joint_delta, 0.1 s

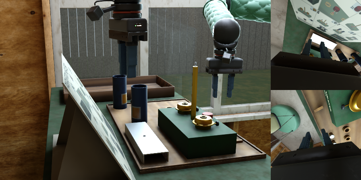R joints 99 15 -101 111 -85 78 -9, 607 149 113, 0 1 -100, 97 23 0, 38. L joints 111 58 -107 84 101 -92 -118, 851 511 252, 0 0 -100, 61 -79 0, 29. Torso joints 613. Camera 690 1214 388, 19 -95 -24, -98 -20 -1

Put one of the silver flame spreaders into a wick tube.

R487532488484489496466500 L500500500499500500499500
